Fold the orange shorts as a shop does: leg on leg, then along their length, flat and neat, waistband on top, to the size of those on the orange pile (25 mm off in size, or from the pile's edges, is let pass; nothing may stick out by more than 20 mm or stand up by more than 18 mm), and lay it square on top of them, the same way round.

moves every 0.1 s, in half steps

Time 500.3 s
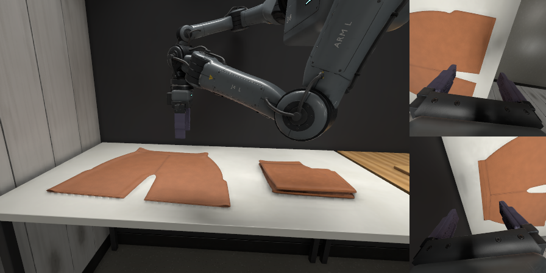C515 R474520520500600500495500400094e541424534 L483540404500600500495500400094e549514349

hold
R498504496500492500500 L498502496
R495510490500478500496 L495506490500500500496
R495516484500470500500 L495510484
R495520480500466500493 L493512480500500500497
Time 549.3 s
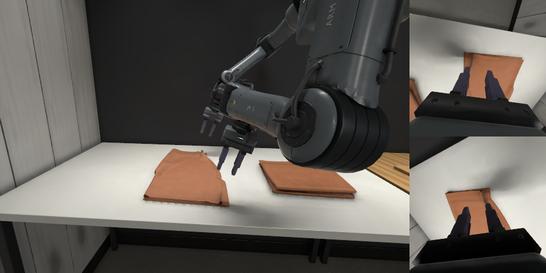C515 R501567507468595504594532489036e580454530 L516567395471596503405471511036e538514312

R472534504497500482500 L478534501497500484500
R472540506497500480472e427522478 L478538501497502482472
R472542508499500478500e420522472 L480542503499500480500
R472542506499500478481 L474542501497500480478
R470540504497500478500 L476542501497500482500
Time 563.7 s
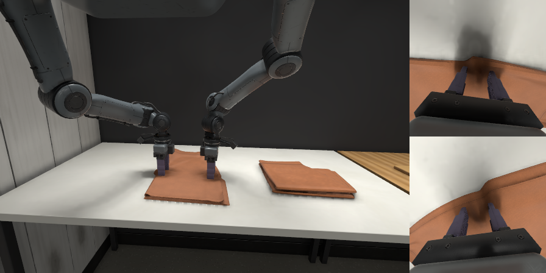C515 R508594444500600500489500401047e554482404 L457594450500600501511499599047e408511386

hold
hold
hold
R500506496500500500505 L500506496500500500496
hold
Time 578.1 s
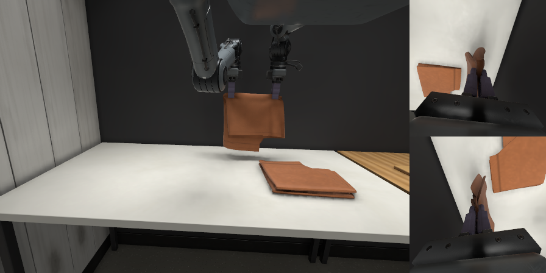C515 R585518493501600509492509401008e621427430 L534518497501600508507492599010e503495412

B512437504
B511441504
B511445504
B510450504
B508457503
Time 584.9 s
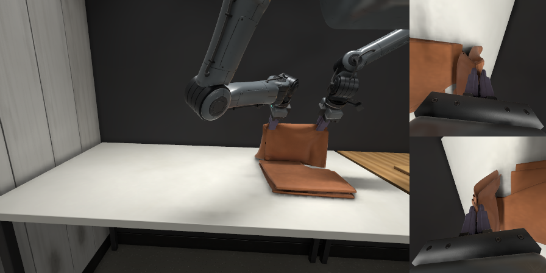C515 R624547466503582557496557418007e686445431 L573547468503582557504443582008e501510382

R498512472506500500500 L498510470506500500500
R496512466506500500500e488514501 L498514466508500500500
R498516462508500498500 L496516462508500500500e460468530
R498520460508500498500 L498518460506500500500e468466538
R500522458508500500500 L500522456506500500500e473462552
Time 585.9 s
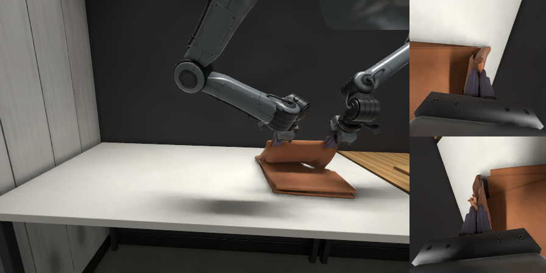C515 R623560443503573568496568427007e680462428 L572560446504573568504432573007e491494405

R498536456508500500500 L495536454508500502500e541520508
R500536458508500500500 L498536458508500500500e531536474
R498536456508500500500 L498538456508498500500e519544447
R498536458508500500500 L496538458508498500500e512542437
R496538460508500500500 L498536460510500499500e509536439
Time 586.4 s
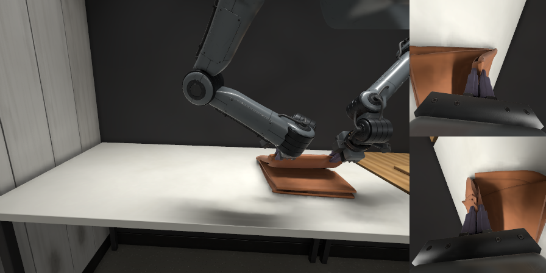C515 R622570431503568573497574432007e673472426 L571570434504568573504427568007e498502397

R496536464510500499500 L496536464510500499500e509532441
R498532464510500499500 L496534464510500499500e509528441
R498530464510500499500 L498530464510500499500e507524444
R498528468508500500500 L498526466508500500500e507520446
R498524470508500498500 L496524470508500500500e505516448
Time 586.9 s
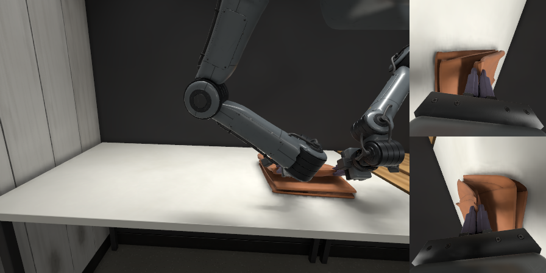C515 R622578422504561579497579439007e665482421 L571578425504561579504421561007e501510381

R498520472508502500500 L498520472508500500500e505514450
R499516474506502500500 L499516474506500500500e506510458
R499512480506500500500 L499514478504500500500e506506470
R497506490 Le503504484
L500502498502500500500
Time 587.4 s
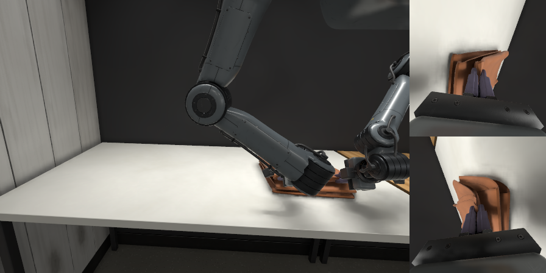C515 R621582417504557582497582443007e661489416 L571582420504558582503418558007e502512372

hold
R502500500 L500500498
hold
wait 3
L498502498
hold
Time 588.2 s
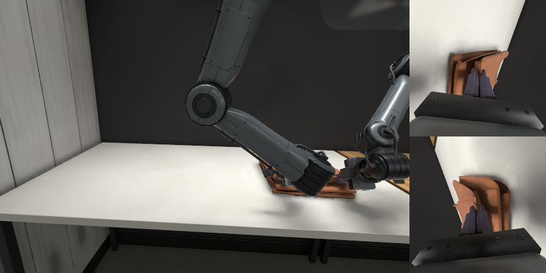C515 R621582417504557582497582443007e661489416 L570582420504557582503418557007e502512371

hold
hold
R500500496 L500500496
R500502492502500500500 L500500492502500500500e499502484
R499502488504500500500 L499500488504500500500e501502474
R499502484504500500500 L499502484504500500500e503502474
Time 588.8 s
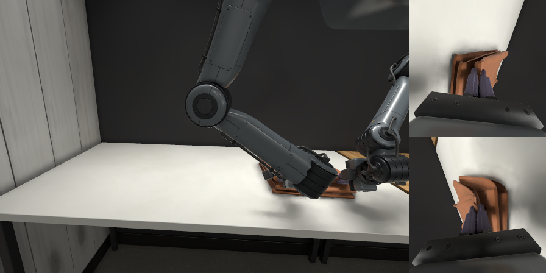C515 R621582416504556583497583444007e661490415 L570582418504556583503417556007e502512368

R499502484504500500500 L499502484504500500500e503502476
R499502486504500500500 L499502486504500500500e503504476
R499502488504500500500 L499502488504500500500e503502478
R499502490504500500500 L499502490e503502482
L500500494e501500488
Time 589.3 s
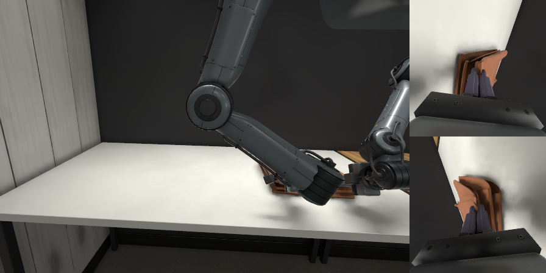C515 R621583412504553585497585447007e660493413 L570583415505553584503415553007e503513363

R500500496 Le500500496
hold
hold
R500496502500500500510 L500498500500500500508
R500494504500500500517 L500494502500500500517e497500490
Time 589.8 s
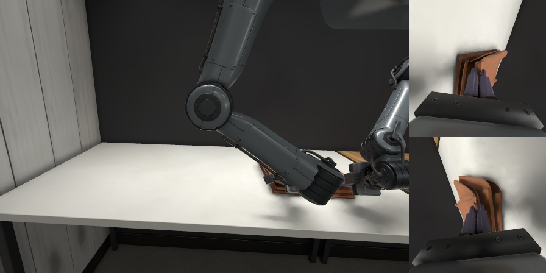C515 R621582412504553585497585447007e660493413 L570583415505553584503416553007e503513362

R500492504 L500492504e495498484
R500492502500500500525 L498492502500500500525e495498484
R500492502 L498492502e495498486
R500492502500500500504 L500490502502500500515e497500486
R500492498 L500492498e497500484
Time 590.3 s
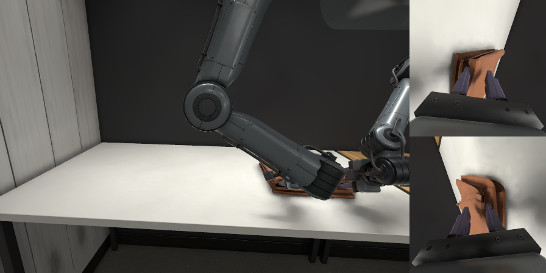C515 R621580413504553584497585447036e662492413 L570580416505553585503415553036e502512358

R500494494 L500494492e497498482
R499496486 L499496486e499498480
R499496480 L499496482e499498476
R499496476 L499496476e499496474
R499496474 L499496474e498496472
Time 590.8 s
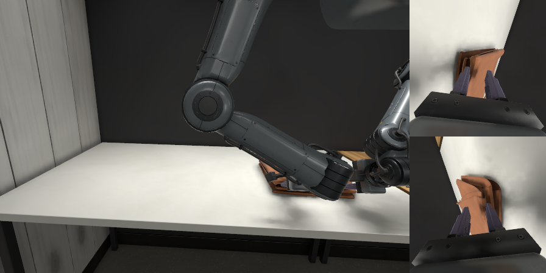C515 R621579408504553584497585447036e663493412 L570579411505553585503415553036e501512352

R498496472 L498496472e500496466
R498494470 L498494470498500500500e498492458
R499482474490500501500 L498480472488500501500e486486461
R499466480478500501500 L497466480478500501500e476482463
R500450496470500502500 L500452494472500502500e478482461
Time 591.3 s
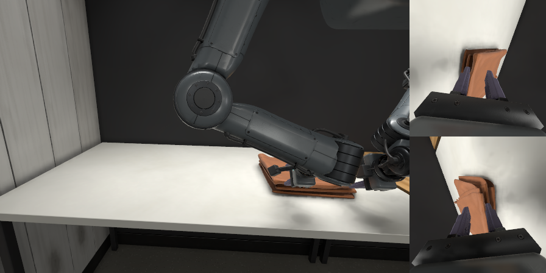C515 R621573401504563578497578437036e669494410 L569573404504563578504422562036e498509342

R500444504468500502500 L502442504468500502500e492484456
R501442512468500502500 L503440514468500502500e511490455
R501446518472500502500 L501448518472500502500e532498458
R503468514484500501500 L501468514484500501500e528502472
R500490504 Le514502491
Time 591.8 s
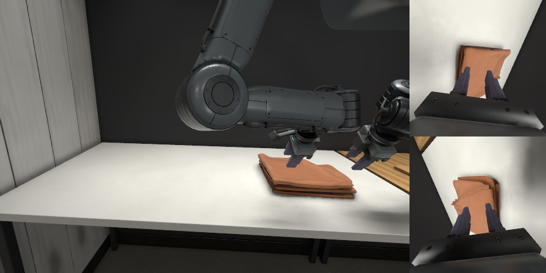C515 R621561405504579561496561421036e692488406 L570561407504579561504439579036e501507331

hold
hold
R502500502500500500500 L502500500500500500500
hold
R499500512498500500497 L499500512498500500500e510502497
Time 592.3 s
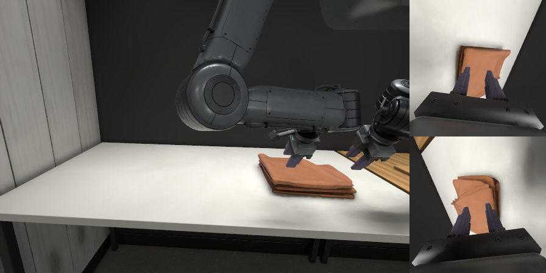C515 R621561405503579561496561421036e693487406 L570561407503579561505439579036e502507331

R494502536494500500497 L498502536494500500500e524506497
R489504559490500501500 L501502558490500501497
R486504571488500503500 L500502570488500501500
R482502579486500503495 L498504578486500501500
R483502583484500501500 L499506582484500501500
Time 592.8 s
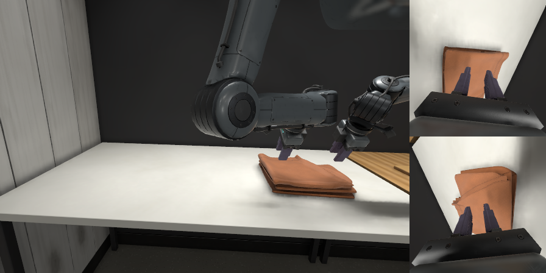C515 R617562423503585552495552415028e698490398 L569562425503585552505448585033e508512338

R485506583484500501496e476560433 L499506582482500501494
R485508585482498503500e448556461 L497508582482500501500
R483508591482500503496e429550482 L497508586480500501497e549518557
R487512585480500501500e418538503 L499510584478500501500e563516557
R486512579480500501496 L500514578478500501497e567512558
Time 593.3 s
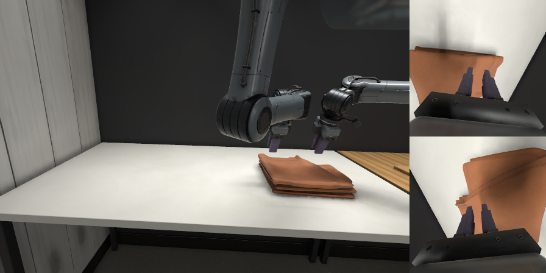C515 R612565446502594535495535406016e684505388 L568565448502594535505465594021e520517355

R486514577478500501500 L498516574480500501500e564506563
R488516569478500501496 L500516566480500501497e558500567
R487518561478500501500 L499518558478500501500
R491518553480500501500 L499520550478500501500
R492520542480500501500 L498520542480500503500
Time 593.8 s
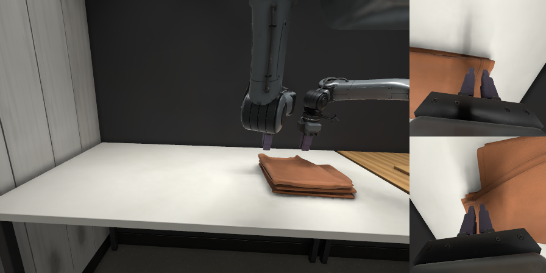C515 R609570463501599515495515401012e666501402 L568570465501599515505485599018e536517374

R494520534480502501500 L500520534482500503500
R494520528482502501500 L499520526482500501500
R497520520486500501500 L499518518484500501500
R499520514490500501500 L499518514488500501500
R499518510494500500500 L500518508
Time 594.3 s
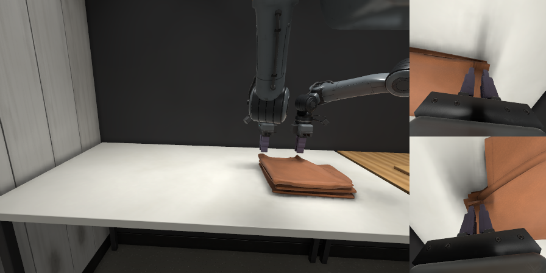C515 R608575470500600501494501400012e656493412 L567575471500600500505500600018e543513387

R500514508 L500514506498500500500
R500514504 L500514504
R500518504500500500500 L500520504
R502520502 L500522500
R506518500 L498520500
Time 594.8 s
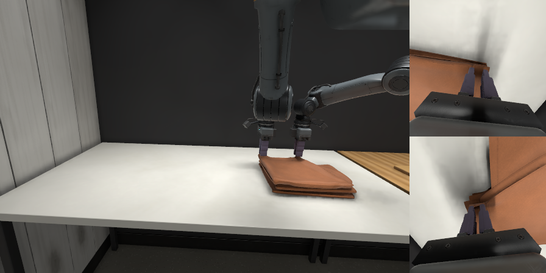C515 R608580471500600500495500400012e654492413 L567580472500600500505500600018e545513388

R508518498 L498518500
R510516499 L498516500
R508516500 L496516500
R508516500 L494516500
R506518498 L496516500
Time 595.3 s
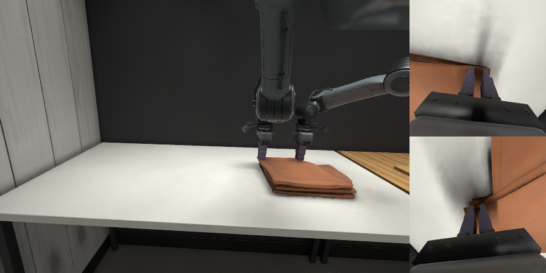C515 R610584470500600500495500400012e654493413 L566585472500600500505500600018e547512388

R504518500 L496514500
R502516500 L496514498
R504514498 L496516498
R504516498 L496516496
R504518498 L496518496
hold
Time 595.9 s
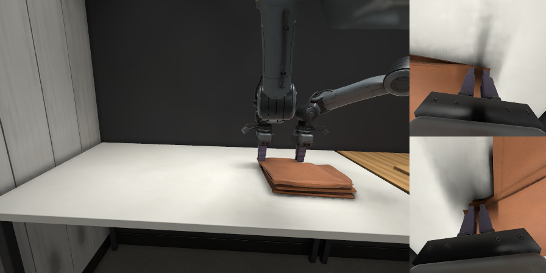C515 R610586471499600500495500400012e654493413 L566586472501600500506500600018e548512388

L496518496
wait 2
R504514498 L496516496
R504512498 L496512496
R504508498 L496508496
R504506498 L496506496
hold
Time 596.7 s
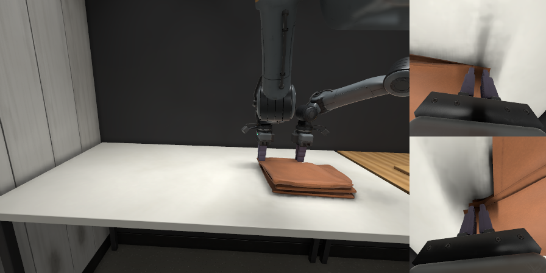C515 R610586471499600500495500400012e654493413 L566586472500600500506500600018e547512388

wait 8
R502506498
R502504498 L496504496
R504500498 L496502496
R504496498 L496498498
R502490498 L498490498
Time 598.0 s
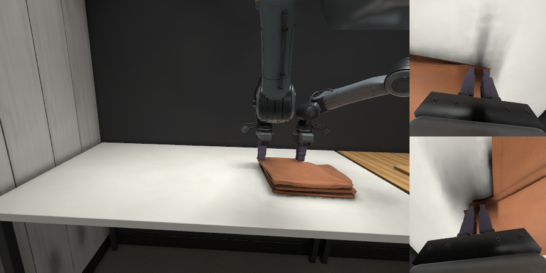C515 R611585470500600500495500400012e655493412 L566585472500600500506500600018e547512388

R500482498 L498482498
R500476500 L498476500
R500466502 L500466500
R500458502 L500458500
R500452500 L500454500
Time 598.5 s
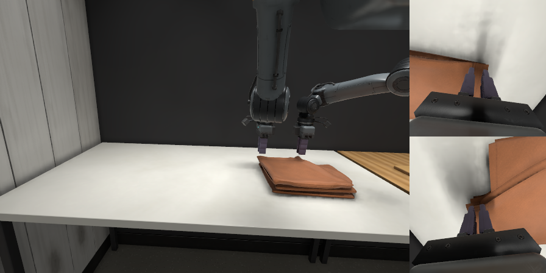C515 R610576470500600500495500400012e657493413 L566576472500600500506500600018e543513387

R500450500 L500452500
R498454502 L500454500
R498462502e516466529 L502462500
R500480498e520466529 L500478500
hold
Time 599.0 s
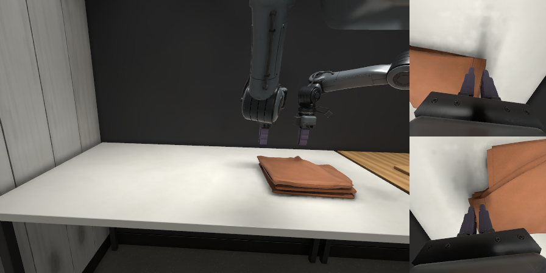C515 R611566471500600500495500400012e659488417 L566566472500600500506500600018e538513388

hold
hold
R500500502
hold
hold
R500500500 L500500502
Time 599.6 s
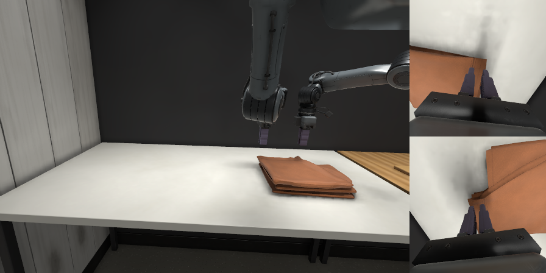C515 R610566470500600500495500400012e659488417 L566566472500600500505500600018e538513389

R500500502
hold
hold
hold
R498500470500500500503e530490504 L499502478500500500504
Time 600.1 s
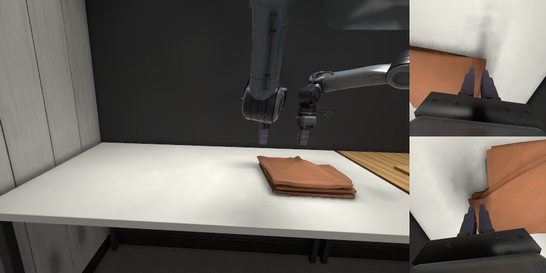C515 R610566470500600500494500400012e659487418 L566566472500600500505500600018e539513389

R498500436e556486503 L497502452500500500511
R501504408e564490496 L496504434
R498506394498500500496e559496489 L496504426500500500518e463512454
R498504392e553496487 L494504424
R498506390500500500491e546490493 L496506422500500500509
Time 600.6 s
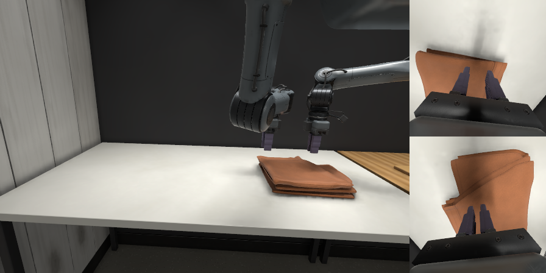C515 R610567444500600501495501400015e675485416 L565567453500600501505499600044e529517376

R498510394e536484500 L496510424
R498512400498500500491e524480507 L496514428498500500510
R497514414e515480509 L497516438
R500516426e507482510 L495516446
R499518440e500488508 L498518456
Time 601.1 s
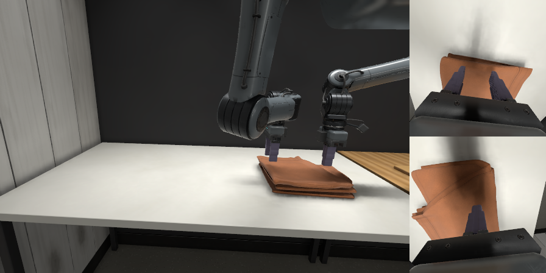C515 R611571419500600500495500400000e680480418 L564571435500600500505500600056e521517362

R499518452e500502500 L498520466
R500518466e502512492 L499518476
R501518476e501512490 L499518482
R499516486e500510492 L499518488
R500516492e500508494 L500516494
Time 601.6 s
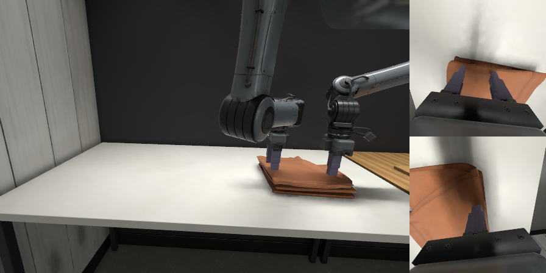C515 R611576412500600500495500400000e680482417 L564576429500600500505500600056e522517356

R500520496e500508496 L500518498
R500522500 L500522500
R500522500 L498524500
R500522500 L498522500
R500522502 L500520500
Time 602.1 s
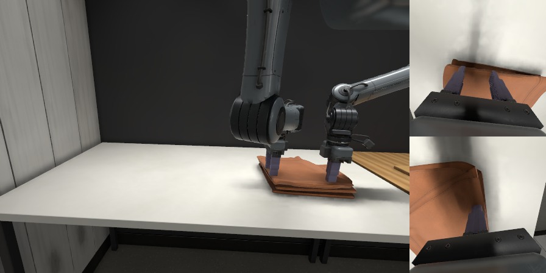C515 R611582412500600500495500400000e680485415 L564582429500600500505500600056e527518353

R500518500e503514486 L500518500
R500516500 L500516500
R502514500 L500514498
R500510500 L500510500
R500510500 L500510502
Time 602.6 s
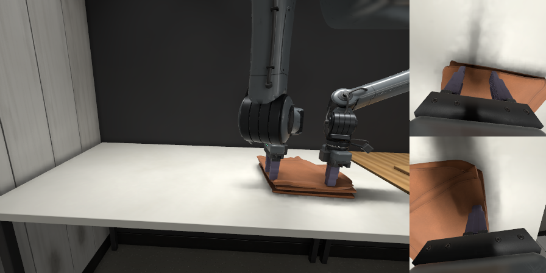C515 R610585412500600500495500400000e679487413 L564585429500600500505500600056e531517351

L500508500
R502508500
hold
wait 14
R502502500 L500500500
R502494500 L500494500
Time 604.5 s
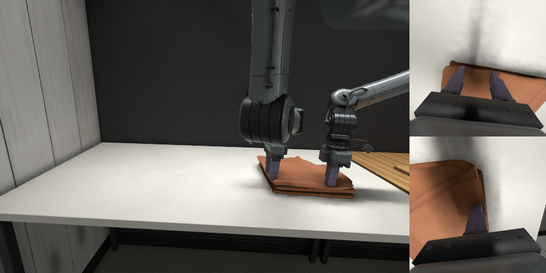C515 R610585412500600500495500400000e680487413 L564585429500600499505501600056e531517351

R502488500 L500486500
R502478500 L500478500
R500466500 L500466500
R498458502500500500518 L498458500502500500505
R498448506504500500500e503474520 L498448494504500500500
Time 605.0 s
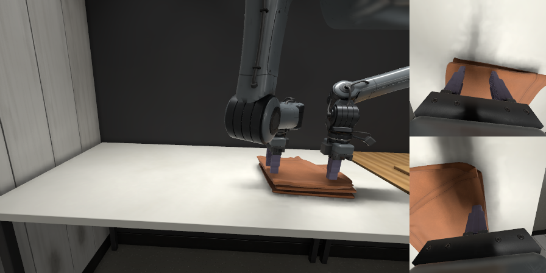C515 R611578412500600500495500400000e681485414 L564578429500600501505500600056e523517354

R501442510508500500536e498454536 L499442486508500500511
R501438514510500499500e491438547 L499438484510500499500
R501436514510500499540e485430549 L499436482510500497505
R501436514510500499540e481426547 L499436482510500497500
R501438512510500499540e479420545 L499438482508500500505
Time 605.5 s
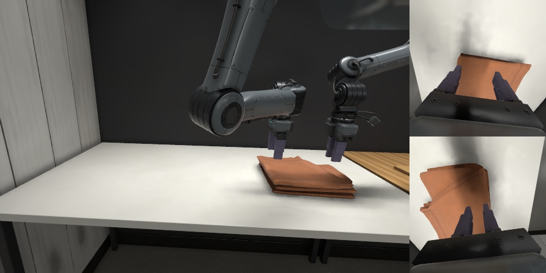C515 R611560415500600509495509401034e678468426 L564560425501600510505490599072e504513359

R501442512508500498536e474426538 L499442484508500500500
R501446512508500498532e476434529 L499446486508500500503
R500454508506500500500e477440521 L499456486506500500500
R500464506506500500500e479444519 L499464488506500500500
R500480504e485466511 L502480492
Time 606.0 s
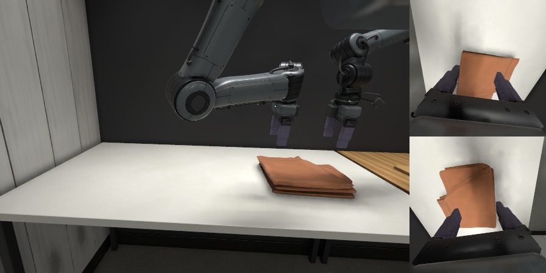C515 R611546418501599517495517402080e672450434 L564547421500599517505483598080e490507368

R500494502 L500494498
hold
hold
hold
hold
R498502498
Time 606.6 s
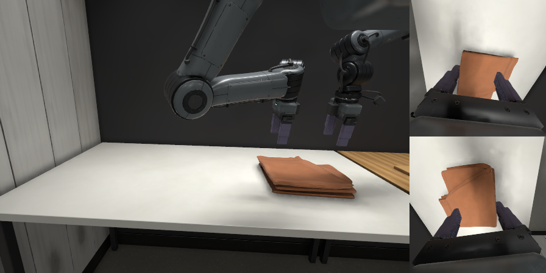C515 R611546418501599517495517402080e672448434 L564546420500598517505483598080e490507369

hold
hold
hold
hold
hold
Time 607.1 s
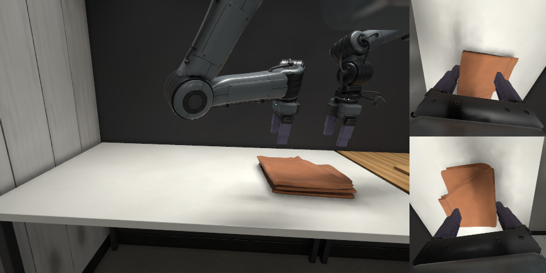C515 R611546418501599517495517402080e671448434 L564546420500598517505483598080e490507369

hold
hold
hold
hold
hold
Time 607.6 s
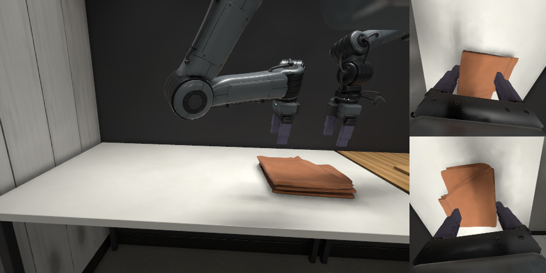C515 R611546418501599517495517402080e671448434 L564546420500598517505483598080e490507369

done
